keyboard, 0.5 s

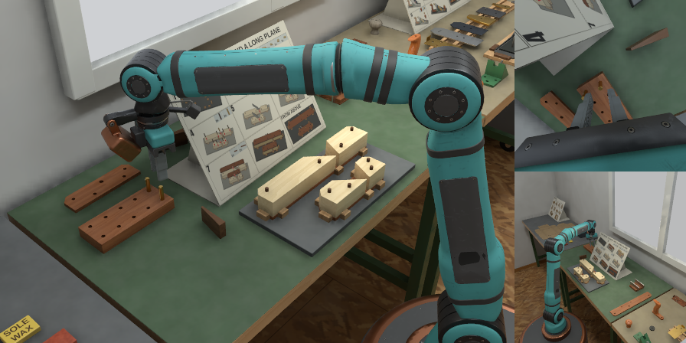R -215 773 1051, 0 100 0, 48 0 -88, 28. Base. Camera 1730, 0 60 80, 100 1 0

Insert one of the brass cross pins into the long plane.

> f31
